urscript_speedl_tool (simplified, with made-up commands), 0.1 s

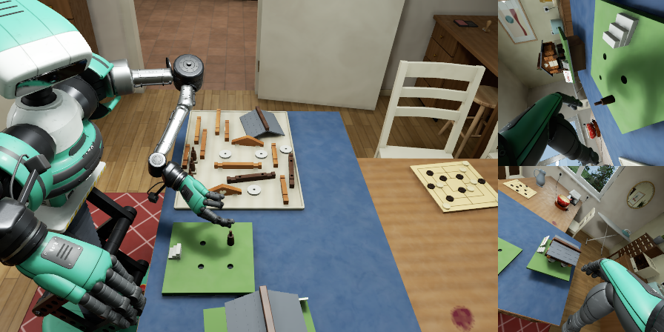R -204 515 308, 0 100 0, 99 0 -13, 96, tips 15 -12 123, 21 106 124, 4 106 125, -13 107 122, -28 104 102. L -48 796 754, 85 48 21, -25 2 97, 92, tips 15 6 124, 23 -101 126, 6 -102 126, -10 -40 66, -21 -39 60. Base. Camera 915, 2 64 76, 100 -3 0

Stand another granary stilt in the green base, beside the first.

right: speedl(in_tool([0.000, 0.000, 0.000, 0.00, 0.00, 0.00]), a=5)
right: rq_move(0)
right: set_thumb([0.000, 0.000, 0.000])
right: set_index([0.000, 0.000, 0.000])
right: set_middle([0.000, 0.000, 0.000])
right: set_ring([0.000, 0.000, 0.000])
right: set_little([0.000, 0.000, 0.000])
left: speedl(in_tool([-0.039, 0.158, 0.018, 0.35, 0.59, 0.29]), a=5)
left: rq_move(65)
left: set_thumb([0.001, -0.012, 0.002])
left: set_index([-0.001, 0.022, 0.003])
left: set_middle([0.000, 0.031, 0.000])
left: set_ring([0.000, 0.000, 0.000])
left: set_little([0.000, 0.000, 0.000])
set_base([0.000, 0.000, 0.00])
